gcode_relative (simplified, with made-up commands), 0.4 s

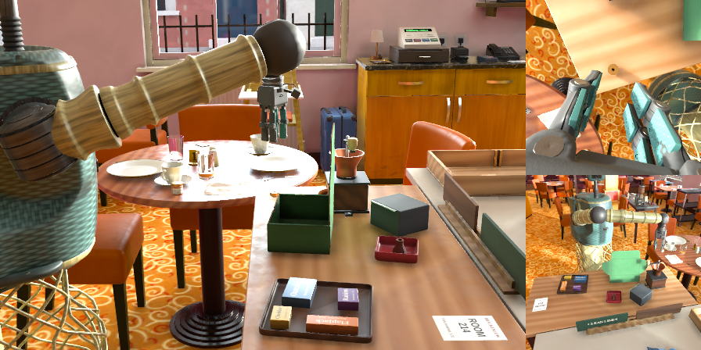R 745 149 1000, 2 0 -100, -86 -51 -2, 41. Base. Camera 18 -1481 1408, 37 88 -29, 92 -39 -2

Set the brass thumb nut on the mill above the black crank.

G91 G1 X-3.6 Y4.8 Z-76.9 A-0.2 B0.2 C13.4 S40.7
